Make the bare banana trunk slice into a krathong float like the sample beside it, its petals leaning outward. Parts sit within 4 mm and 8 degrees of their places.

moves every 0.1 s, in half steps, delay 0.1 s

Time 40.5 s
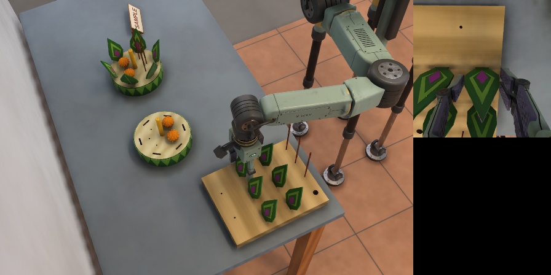C558 R504779401497600499457500590061e593727427

hold
hold
R500500500499500498492
hold
R500500500
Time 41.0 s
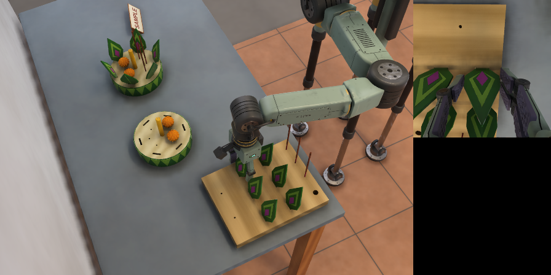C558 R504780401497600498457500590059e592727427

hold
hold
R500500500500500500497
hold
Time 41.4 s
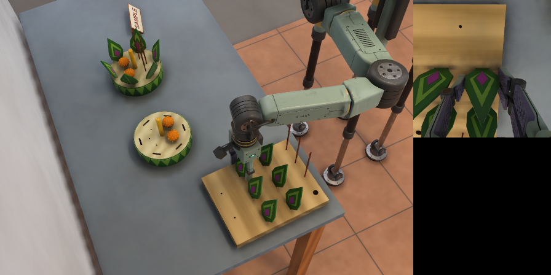C558 R504780401497600498457500590053e592727427

R500500500500500500490
hold
R500496500500500500505
R500490500
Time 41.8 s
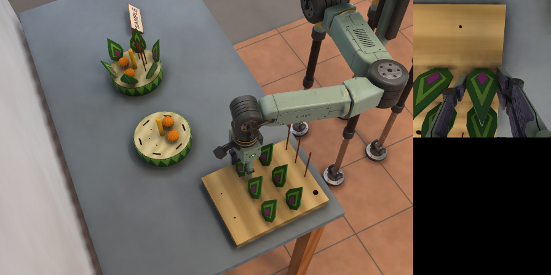C558 R504780401497600498457500590048e592727427

R500486500
R500484500
R500488500500500500497
R500494500
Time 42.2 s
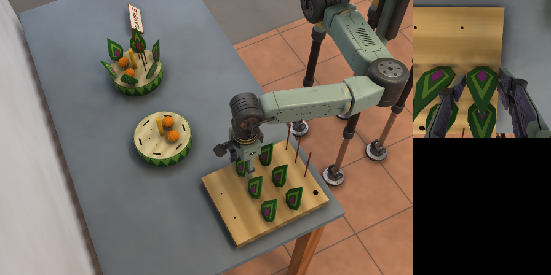C558 R504777401497600498457501590056e592726427

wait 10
R500502500
R500506500
R500508500
R500510500
